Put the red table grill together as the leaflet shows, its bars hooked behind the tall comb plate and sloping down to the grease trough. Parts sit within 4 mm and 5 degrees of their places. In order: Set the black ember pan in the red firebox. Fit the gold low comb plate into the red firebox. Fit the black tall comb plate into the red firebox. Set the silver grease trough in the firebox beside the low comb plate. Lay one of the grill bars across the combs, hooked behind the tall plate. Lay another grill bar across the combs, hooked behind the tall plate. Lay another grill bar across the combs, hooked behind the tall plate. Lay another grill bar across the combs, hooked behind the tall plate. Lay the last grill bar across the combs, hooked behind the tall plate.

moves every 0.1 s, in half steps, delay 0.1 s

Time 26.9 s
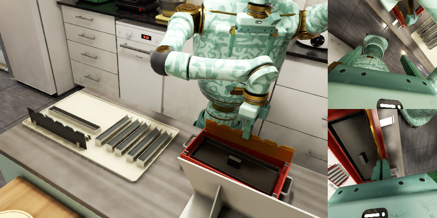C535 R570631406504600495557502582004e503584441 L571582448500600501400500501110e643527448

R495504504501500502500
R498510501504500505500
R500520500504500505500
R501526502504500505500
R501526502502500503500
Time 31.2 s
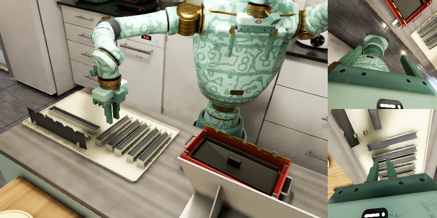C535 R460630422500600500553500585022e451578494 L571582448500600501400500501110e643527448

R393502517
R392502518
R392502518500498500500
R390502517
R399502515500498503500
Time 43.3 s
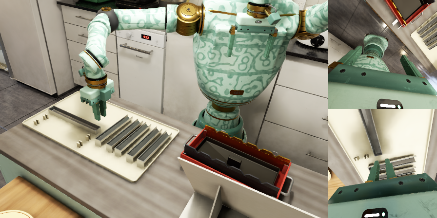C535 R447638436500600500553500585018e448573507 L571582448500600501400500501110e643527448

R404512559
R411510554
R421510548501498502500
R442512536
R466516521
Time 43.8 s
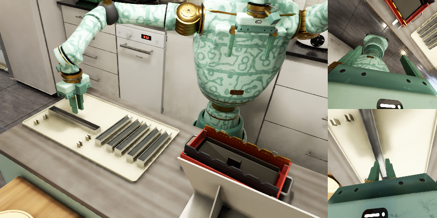C535 R424641449500600500551500586018e448568515 L571582448500600501400500501110e643527448

R486512508
hold
hold
R501500502
hold
hold
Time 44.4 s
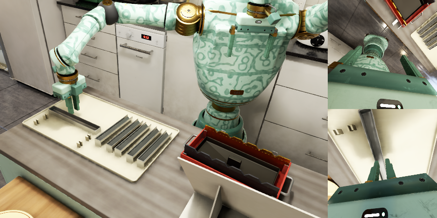C535 R421643451500600500552500586018e448568515 L571582448500600501400500501110e643527448

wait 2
R503508500
R506518501
R504528502500502500500
R501530502
R500524500
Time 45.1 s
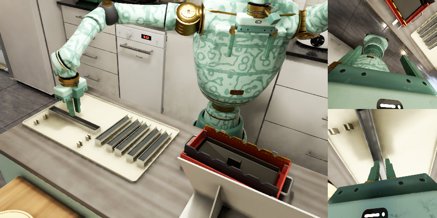C535 R422646451500600500552500586018e448568515 L571582448500600501400500501110e643527448

R501518502
R501510502
hold
R500498500
R500498500500500500482
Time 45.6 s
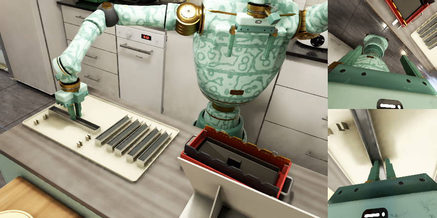C535 R422651451500600500552500585018e448569514 L571582448500600501400500501110e643527448

hold
hold
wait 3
R501486502
R501472502
R500446500
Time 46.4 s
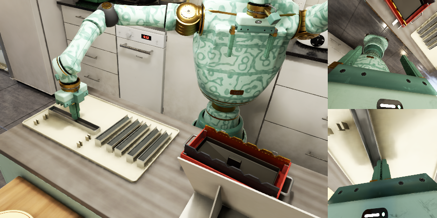C535 R422651451500600500552500585002e448569514 L571582448500600501400500501110e643527448

R506426498
R532418493
R562426486
R589448479e501494512
R605472474e499506496
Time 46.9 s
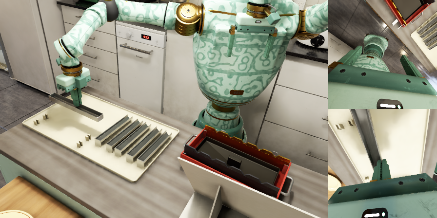C535 R428634450499600500552500585002e448564518 L571582448501600501400501501110e643527448

R615484470499502498500e499510488
R616486471
R619486472
R617486473
R616486471
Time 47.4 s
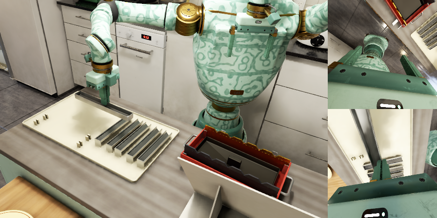C535 R456628443499600499553501585002e448567515 L571582448501600501400501501110e643527448

R614486472500502497500
R617486473
R614486472
R616486471500500500500
R616484471500502500500e528528407
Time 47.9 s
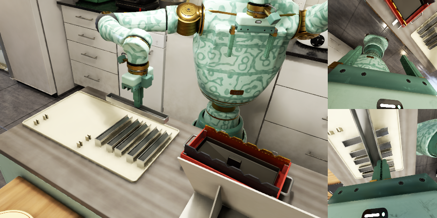C535 R486625436500600500554500584002e449576499 L571582448501600501400501501110e643527448

R614484472
R613484474
R615486474
R614484472499502498500
R614484472
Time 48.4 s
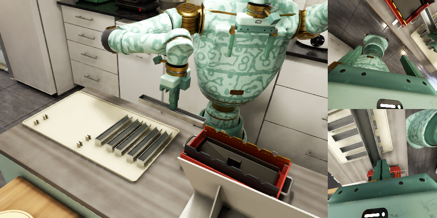C535 R512621430499600500555500584002e460581473 L571582448501600501400501501110e643527448

R613484474
R615484474
R615484474499502498500e590490426
R614486475e593492434
R611488475e597492443
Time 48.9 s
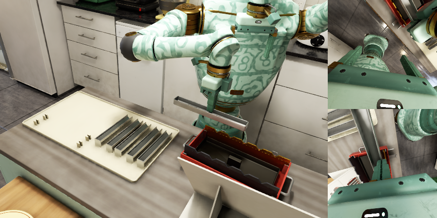C535 R542618423499600500556500583002e481578451 L571582448501600501400501501110e643527448

R608502474e597500453
R599518476499502498500e591514465
R578542482
R555558487
R531568492
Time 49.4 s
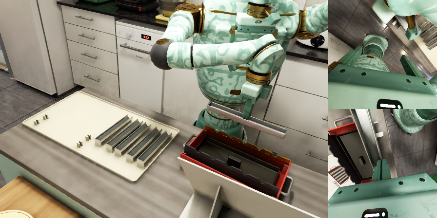C535 R571620416499600500557501582002e505579440 L571582448500600501400500501110e643527448

R518570497
R506556498
R500538500
R497518500
R498506501
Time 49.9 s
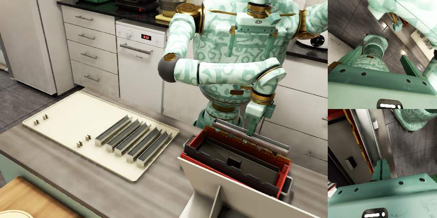C535 R576635415500600500557501582002e509590441 L571582448500600501400500501110e643527448

R498500501
hold
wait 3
R501500502e504508502
R502502503
R502508503
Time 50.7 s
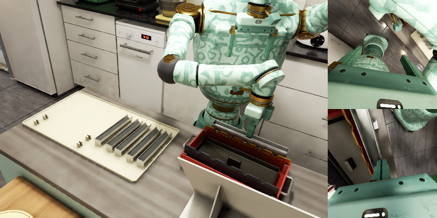C535 R576636415500600500557500582002e509592441 L571582448500600501400500501110e643527448

R501512502498498501500
R501518502
R501526502
R500532500
R499534498
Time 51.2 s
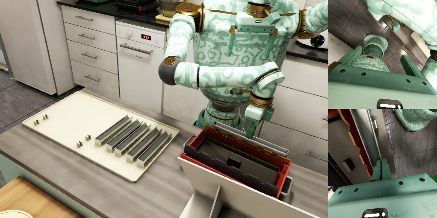C535 R576638415499600498556502582003e510594442 L571582449500600500400500501110e643527448

R498528497
R496524498503500500500
hold
hold
hold
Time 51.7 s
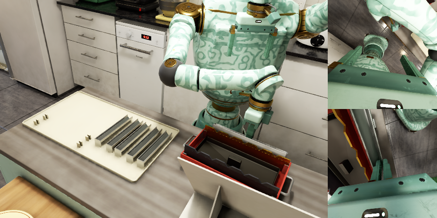C535 R577641416498600497556503582007e510596442 L571582449500600500400500501110e643527448

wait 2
R499514498503500498500
R499504498502500499500
R498492497
R498478497
R496476495503500498500
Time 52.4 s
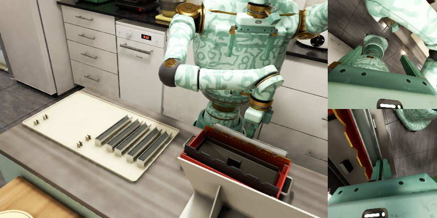C535 R577640416498600497557503582006e510595442 L571582448500600501400500501110e643527448

R498484497
R499488498503500498500
hold
hold
hold
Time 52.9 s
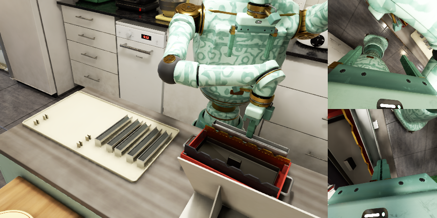C535 R576636415500600499557501582002e509591441 L571582448500600501400500501110e643527448

hold
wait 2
R501500502
R504504502
R502508503
R501512502
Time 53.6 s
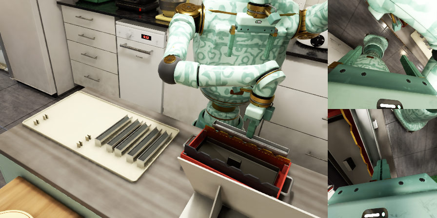C535 R576637415500600500557501582002e510592441 L571582448500600501400500501110e643527448

R500518500
R500522500e504524505
R500524503498498501500
R500522503
R500516500
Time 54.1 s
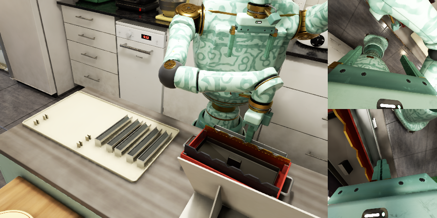C535 R576642415499600499556501583002e510596442 L571582448500600501400500501110e643527448

R500510500
hold
hold
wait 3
R498506501500500500512
hold
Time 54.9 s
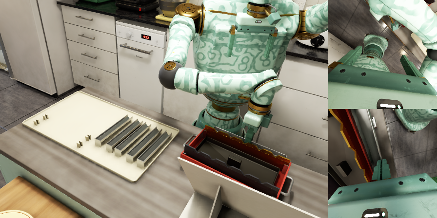C535 R577644415499600499556501583002e510598442 L571582448500600501400500501110e643527448

hold
hold
R501492502
R501484502
R500466500
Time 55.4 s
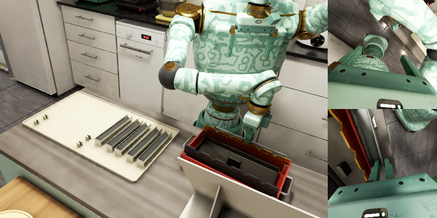C535 R576644415499600499556501583014e510598443 L571582448500600501400500501110e643527448

R499444498
R486428501500492500520
R464422502501478502500
R434438499501462502500e449470508
R410468497501446502500e432502523
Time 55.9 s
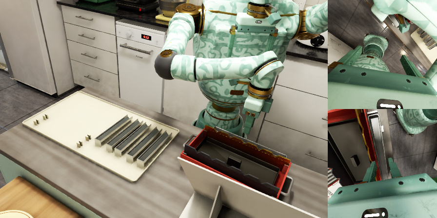C535 R572628415499600499547502588034e507587440 L571582448500600501400500501110e643527448

R396498498501438502500e425526536
R390512497502436503500e425534543
R390518497502436503500
R392520496502436503500
R390520497500436503500
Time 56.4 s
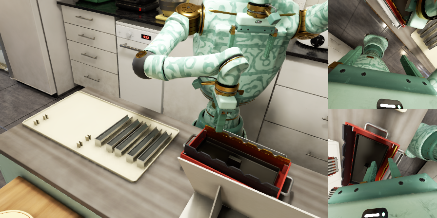C535 R545628414499600499494501600034e488592449 L571582448500600501400500501110e643527448

R390520497500436503500
R392520498500438503500e446522555
R390520497500436503500e453522557
R393518497500436503500
R393518497500436503500e463516555
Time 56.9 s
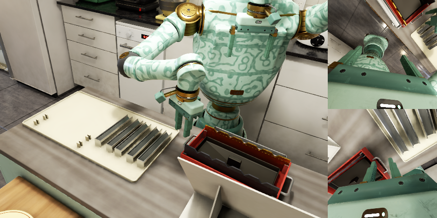C535 R520633412499600498446501584034e473600464 L571582448500600501400500501110e643527448

R406526498500444503500
R426536498500456503500
R454540499500472503500
R481532502
R497520502498496501500
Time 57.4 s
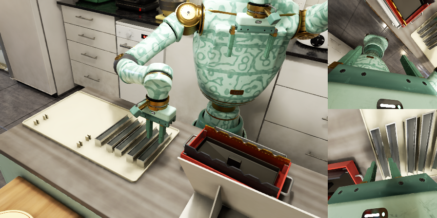C535 R498641411498600497415500552034e468606475 L571582448500600501400500501110e643527448

hold
hold
hold
R500500500
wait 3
R506502501
R510506500
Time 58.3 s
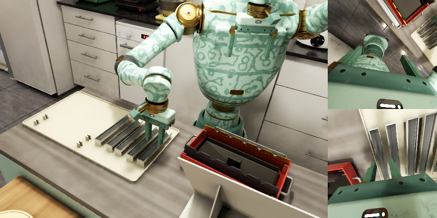C535 R498643411498600496414500551034e468608476 L571582448500600501400500501110e643527448

R508512501
R503518500
R501524502
R501526502
R501522502
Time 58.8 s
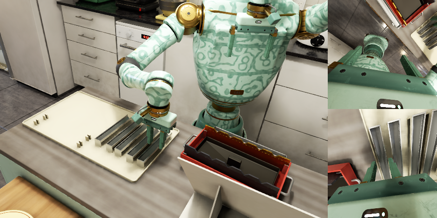C535 R499647411498600496414500551034e470610477 L571582448500600501400500501110e643527448

R498516501501500502500
R498508501
hold
hold
R501498502500500500466
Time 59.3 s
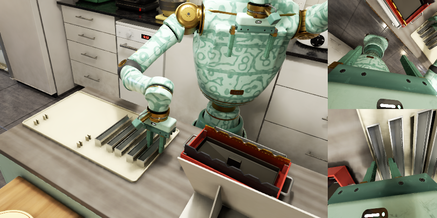C535 R499651411497600497414499551034e471612477 L571582448500600501400500501110e643527448

hold
hold
hold
R500498500
R500488500
R500472500
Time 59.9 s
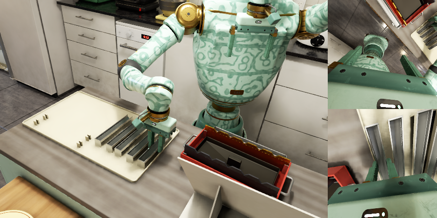C535 R499651411497600497414499551025e471612477 L571582448500600501400500501110e643527448

R502446499
R504424499
R520406493499502498500
R539402486
R567418473
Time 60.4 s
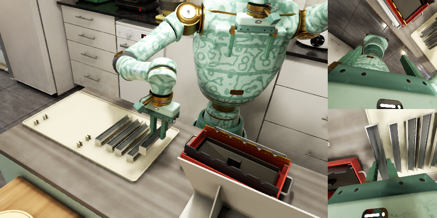C535 R501634410498600496415500552025e468602473 L571582448501600501400501501110e643527448

R590442463498502501500
R603470458
R606488458
R608498457497502500500
R608500457
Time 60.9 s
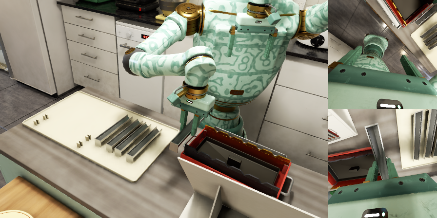C535 R525624401497600496415499553025e479592455 L571582448501600501400501501110e643527448

R611500458496502501500
R609500459496502501500
R609500459e606502461
R608500457497502500500
R608502457497502500500
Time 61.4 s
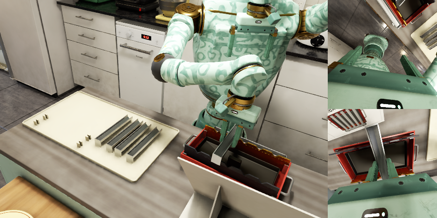C535 R554624389496600495416499555025e504591442 L571582448501600501400501501110e643527448

R606502458496502501500
R597502463496502501500
R582502469
R553508481
R527514490
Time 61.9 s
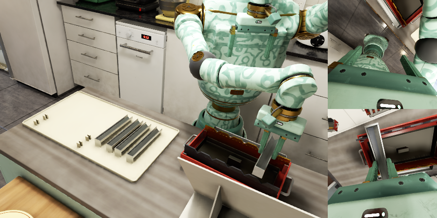C535 R578625380494600494417499556025e534586438 L571582448501600501400500501110e643527448

R509512496
hold
hold
hold
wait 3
R502508503499502498500
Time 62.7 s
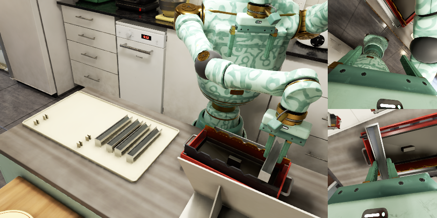C535 R580627379495600493417500556025e539585439 L571582448500600501400500501110e643527448

R504518502
R502526503499502498500
R502528503
R500526503
R500518500
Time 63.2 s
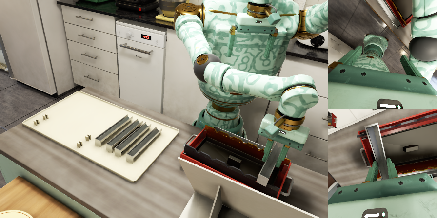C535 R580632379496600492418501557025e538589439 L571582448500600501400500501110e643527448

hold
hold
hold
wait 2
R501500502500500500510
R500500500500500500509
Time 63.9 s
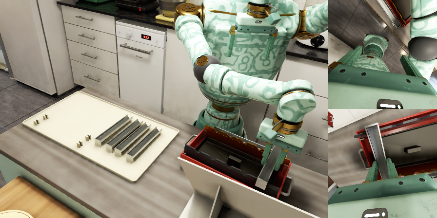C535 R580634379496600493418501557030e538590439 L571582448500600501400500501110e643527448

hold
hold
R500492503
R500482503
R498462501
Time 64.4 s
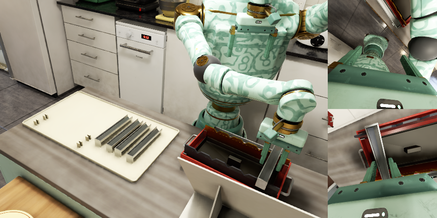C535 R580634379496600493418501557034e538589439 L571582448500600501400500501110e643527448

R497438502
R476434511
R439454525
R409480538502498499500
R397502542
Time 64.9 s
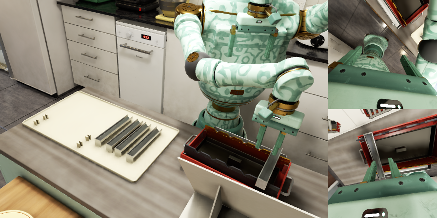C535 R572621382496600492418502557034e530587438 L571582448500600501400500501110e643527448

R393512544503498500500e374512519
R395516546e379506528
R393516547504498499500
R391518548504496499500
R390518547
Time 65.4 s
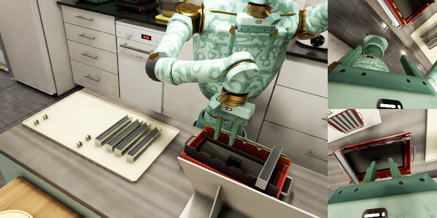C535 R545624394497600493417502555034e499591444 L571582448500600501400500501110e643527448

R392518546504498499500
R393518547506498501500
R393518547e425514566
R393518547503498500500
R393518547
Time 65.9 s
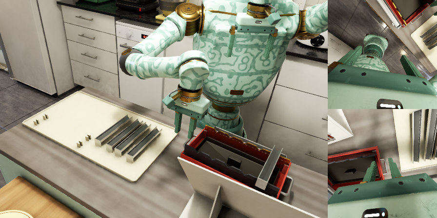C535 R517629405497600494416501554034e476595459 L571582448500600501400500501110e643527448

R393518544503498500500
R396520545503498500500
R413532537503498500500
R442548526e483522550
R466552515
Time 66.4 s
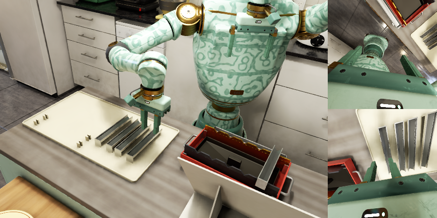C535 R492635415498600496415500552034e461596479 L571582448500600501400500501110e643527448

R486542508
R497526502
hold
hold
hold
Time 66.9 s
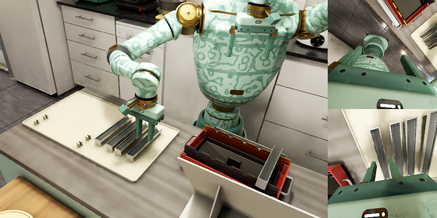C535 R489643417498600496415500552034e461601483 L571582448500600501400500501110e643527448

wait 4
R501508502500498500500
R501520502
R501528502502498499500
R500530500
R500526503
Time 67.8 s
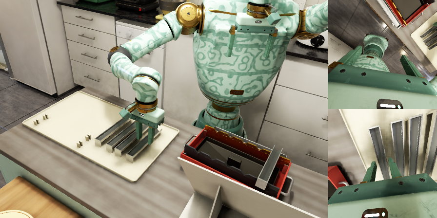C535 R490647417498600497414500551034e461602484 L571582448500600501400500501110e643527448

R500518503
R501508502
hold
hold
R500498500500500500466
hold
